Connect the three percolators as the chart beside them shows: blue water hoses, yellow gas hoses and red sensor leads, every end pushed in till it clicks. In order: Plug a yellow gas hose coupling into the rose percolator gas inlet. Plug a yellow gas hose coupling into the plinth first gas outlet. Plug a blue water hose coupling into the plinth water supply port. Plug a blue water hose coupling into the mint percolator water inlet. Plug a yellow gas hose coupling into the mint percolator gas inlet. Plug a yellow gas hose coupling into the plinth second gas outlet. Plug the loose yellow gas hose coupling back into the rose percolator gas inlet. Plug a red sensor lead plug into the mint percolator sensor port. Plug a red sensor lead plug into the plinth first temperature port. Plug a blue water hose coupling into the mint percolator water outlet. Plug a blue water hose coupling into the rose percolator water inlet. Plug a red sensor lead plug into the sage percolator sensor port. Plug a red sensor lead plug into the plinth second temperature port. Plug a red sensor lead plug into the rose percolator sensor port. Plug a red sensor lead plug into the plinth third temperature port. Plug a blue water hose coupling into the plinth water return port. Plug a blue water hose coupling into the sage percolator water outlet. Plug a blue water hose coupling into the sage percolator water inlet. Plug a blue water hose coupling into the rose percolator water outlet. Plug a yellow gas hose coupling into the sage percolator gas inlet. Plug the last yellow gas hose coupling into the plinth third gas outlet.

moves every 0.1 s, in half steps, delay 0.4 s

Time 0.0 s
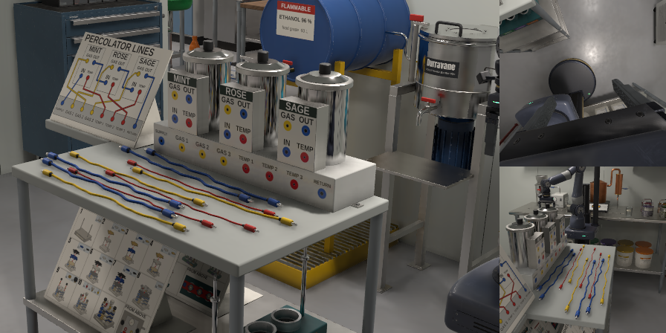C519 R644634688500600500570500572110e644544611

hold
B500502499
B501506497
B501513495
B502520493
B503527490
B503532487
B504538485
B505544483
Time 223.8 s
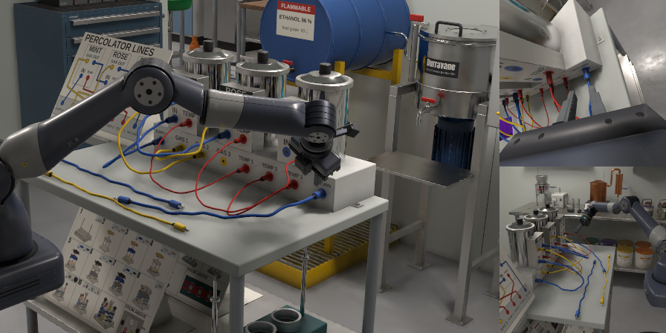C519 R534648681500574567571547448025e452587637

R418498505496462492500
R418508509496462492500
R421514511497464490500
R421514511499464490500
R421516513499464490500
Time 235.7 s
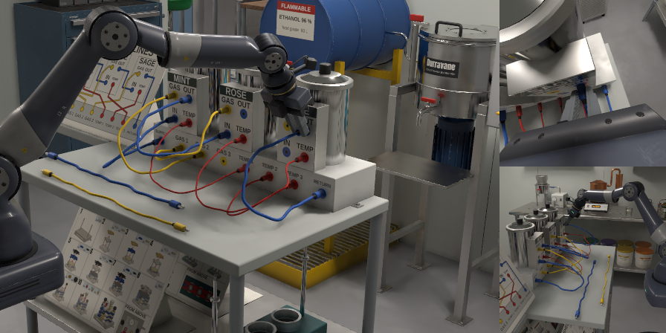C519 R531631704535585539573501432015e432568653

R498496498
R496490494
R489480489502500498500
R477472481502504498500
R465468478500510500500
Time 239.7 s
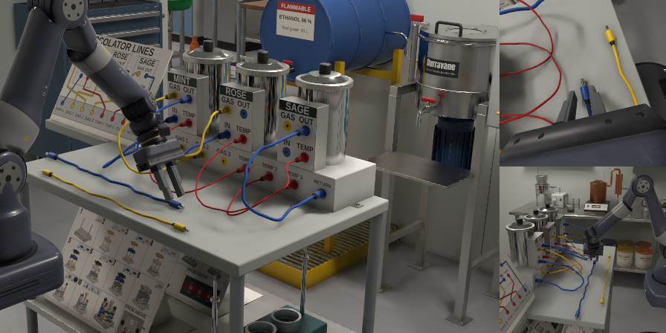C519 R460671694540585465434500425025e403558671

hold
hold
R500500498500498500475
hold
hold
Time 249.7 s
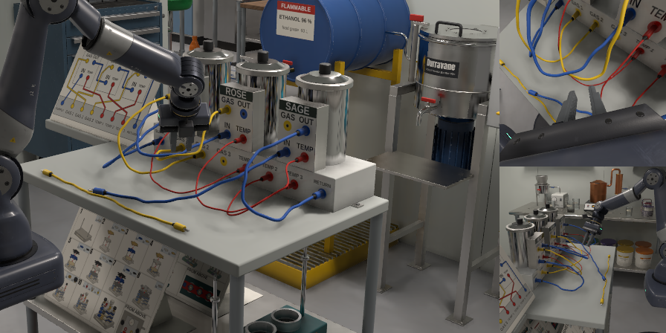C519 R457645709484585551595500530025e403550648

R432524502500462502500
R432526504500462502500
R432528504500462500500
R432530502500462500500
R434530502500462500500
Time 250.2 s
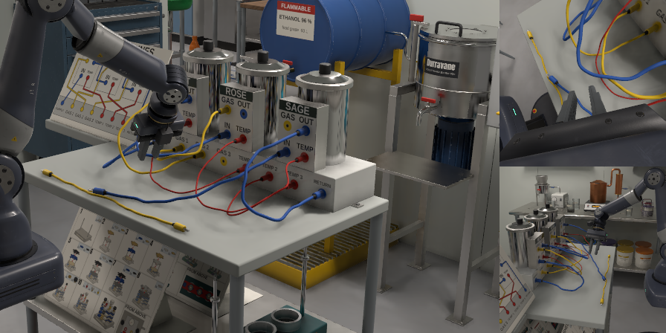C519 R438651710467585542578500562025e401550650

R438532504500464500500
R444534503500468500500
R456534501500474500500
R470528500500484500500
R484520499500492502500
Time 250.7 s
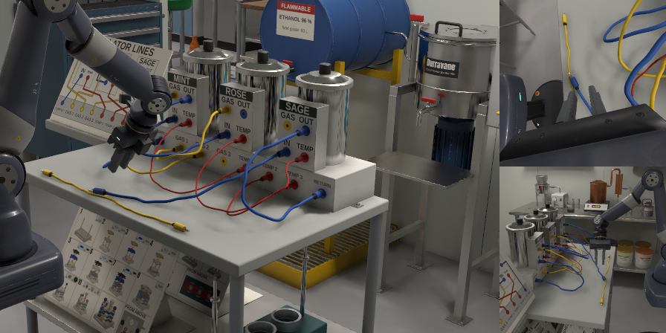C519 R419660712455585528551500586025e401551656

hold
hold
hold
hold
hold
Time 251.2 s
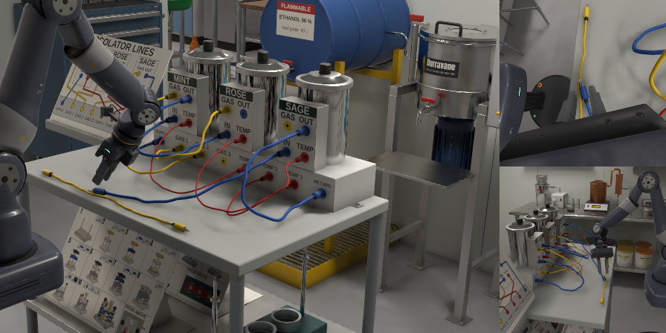C519 R412667712451584521539500592025e403553661

hold
hold
R502500498
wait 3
R498510498500502500497
R498520498
R498524500500502500500
R500520502
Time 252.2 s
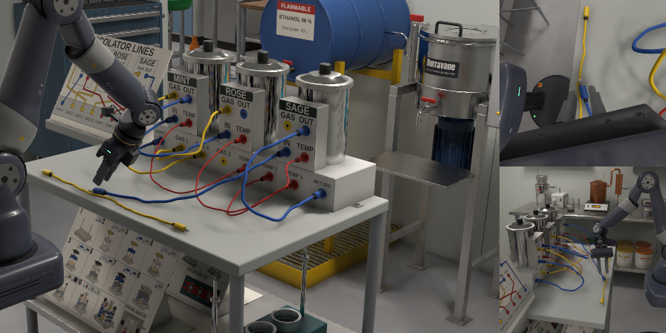C519 R413667712451584521539500592025e403553661

R502510506
R507502512
R507500514
R505502510
R502506506
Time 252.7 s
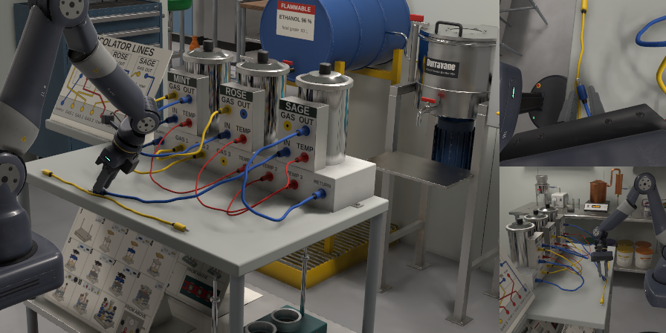C519 R413672713451584522541500591022e405555664

R500510502
R500510498
R500508498
hold
hold
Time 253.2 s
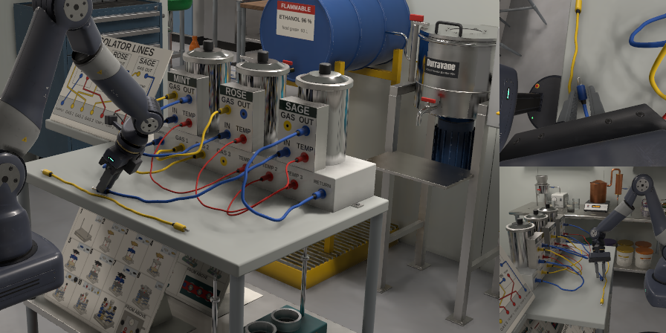C519 R414673715451584522541500591022e407557666

R500500498500500500478
hold
hold
hold
R500498498
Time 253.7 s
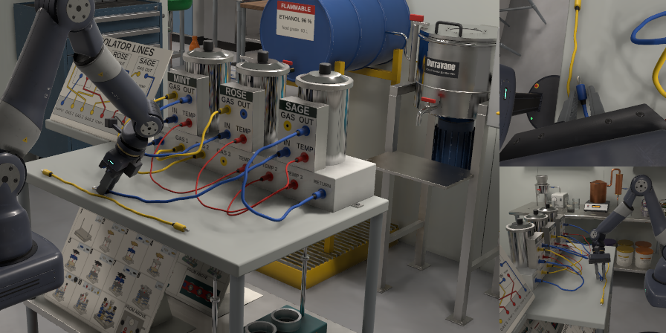C519 R414674715451584522541500591018e407557667

R502492498
R504482498
R510470497500506498500
R516460497500512500500
R522456497500520500500
R528456498502528500500
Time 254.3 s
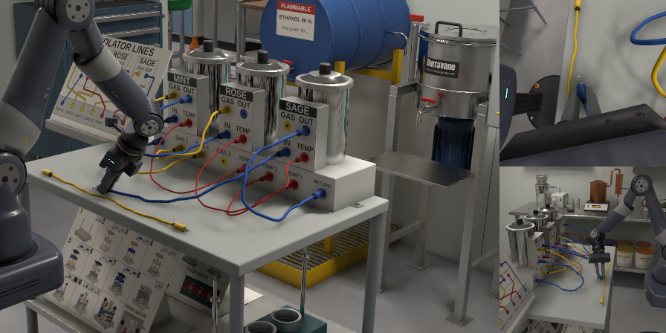C519 R414673715451584522541500591015e407557666

R530456500502534500500
R532458500500536500500
R534458500500536500500
R534458500500536500500
R534460502500536500500
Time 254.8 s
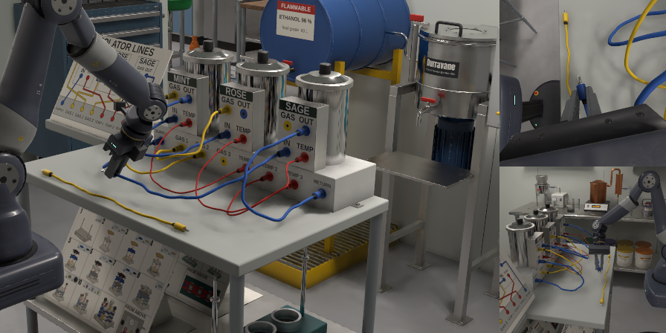C519 R421661715457584532559500580015e402552657

R534460502500536500500
R538464502500534500500
R542466501500536500500
R542470501500536500500
R544472501500536500500
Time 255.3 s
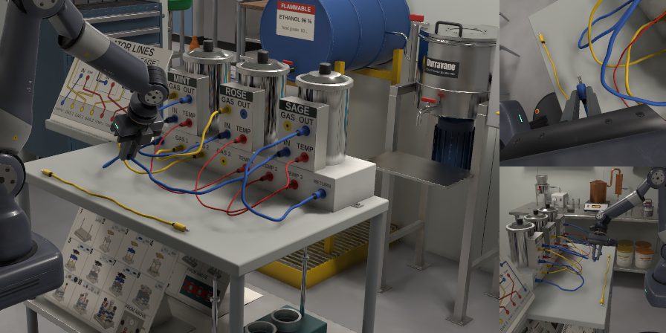C519 R430650715470584544583500555015e395548649

R546472503500536498500
R546472503500536498500
R544472501500536500500
R546472503500536500500
R546472503500534500500
